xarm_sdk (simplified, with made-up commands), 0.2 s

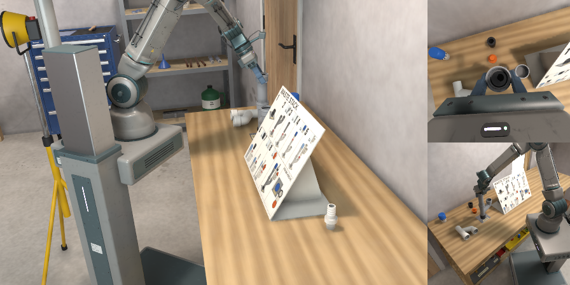R 500 -294 250, 19 -45 -87, -91 -41 1, 48. Camera -945 -936 693, 78 48 -41, 49 -87 -7
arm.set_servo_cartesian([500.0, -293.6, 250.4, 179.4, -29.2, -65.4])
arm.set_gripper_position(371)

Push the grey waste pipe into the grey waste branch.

arm.set_servo_cartesian([499.6, -292.7, 253.2, 178.8, -29.3, -65.1])
arm.set_gripper_position(634)
